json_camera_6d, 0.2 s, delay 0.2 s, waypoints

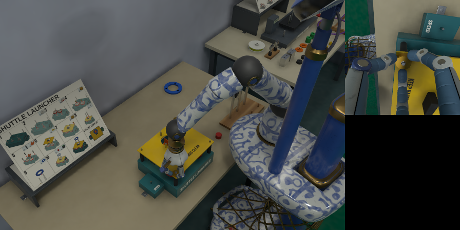R 15 233 1361, 1 72 69, -44 -62 65, 27, tips 0 -19 146, 21 6 146, -20 12 147. Base. Camera 2022, 0 -71 -70
{"arm": {"position": [0.015, 0.233, 1.361], "rotation": [-0.898, 0.312, -0.310, -0.440, -0.621, 0.649], "gripper": 0.027, "thumb": [0.000, -0.019, 0.146], "index": [0.021, 0.006, 0.146], "middle": [-0.020, 0.012, 0.147]}, "base": [0.000, 0.000, 0.000]}

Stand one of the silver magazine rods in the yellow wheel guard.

{"arm": {"position": [0.038, 0.183, 1.363], "rotation": [-0.898, 0.312, -0.310, -0.440, -0.621, 0.649], "gripper": 0.039, "thumb": [0.000, -0.027, 0.146], "index": [0.024, 0.013, 0.146], "middle": [-0.023, 0.013, 0.147]}, "base": [0.000, 0.000, 0.000]}
